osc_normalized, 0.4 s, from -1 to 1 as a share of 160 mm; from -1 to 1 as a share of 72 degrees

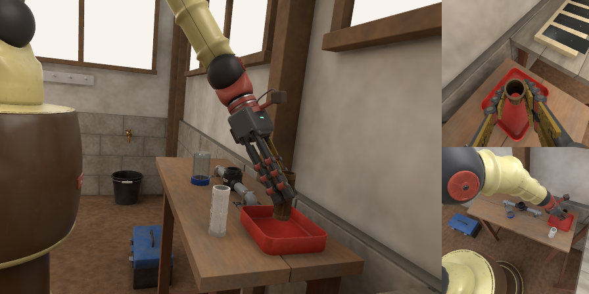R 636 -292 99, 40 -46 -79, -74 -67 1, 33. Camera 364 -792 270, 25 95 -17, 97 -24 10

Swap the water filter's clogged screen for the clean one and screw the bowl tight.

[0.000, -0.002, -0.192, 0.000, 0.000, 0.000, 0.70]
